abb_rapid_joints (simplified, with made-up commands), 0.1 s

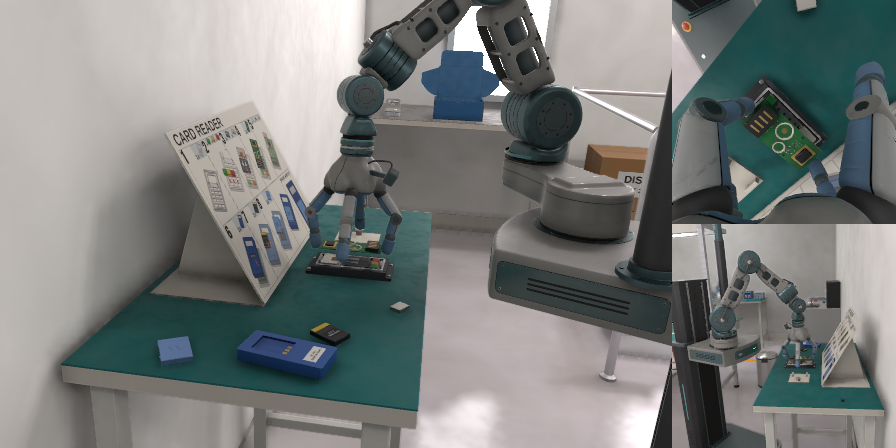R joints 43 -84 22 119 -7 37 23, 421 143 53, -4 9 -100, 92 39 0, 108, tips 0 -63 158, 116 0 145, 0 64 158, -116 0 145. Torso joints 571. Base. Camera -94 1029 429, 50 -81 -32, -84 -54 3
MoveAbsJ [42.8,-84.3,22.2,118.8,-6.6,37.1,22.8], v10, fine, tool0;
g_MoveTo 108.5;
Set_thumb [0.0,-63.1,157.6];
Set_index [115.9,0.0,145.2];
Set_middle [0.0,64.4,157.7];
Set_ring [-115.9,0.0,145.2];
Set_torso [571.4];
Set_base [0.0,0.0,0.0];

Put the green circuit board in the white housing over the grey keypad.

MoveAbsJ [42.4,-84.5,23.7,119.1,-6.7,35.1,23.3], v80, fine, tool0;
g_MoveTo 93.8;
Set_thumb [0.0,-62.0,157.6];
Set_index [116.9,0.0,144.2];
Set_middle [0.0,61.1,157.7];
Set_ring [-116.9,0.0,144.2];
